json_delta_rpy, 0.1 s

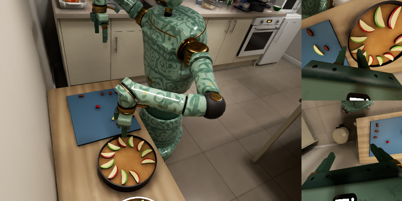R 407 -164 271, 0 0 -100, 0 100 0, 110. L 488 344 88, 0 2 -100, 57 82 1, 32. Base. Camera 730 792 704, -46 -60 -65, -85 50 14

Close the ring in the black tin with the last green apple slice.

{"left": {"position": {"x": -4.1, "y": -22.1, "z": 0.5}, "rotation": {"roll": 0.1, "pitch": -0.1, "yaw": 6.6}}}
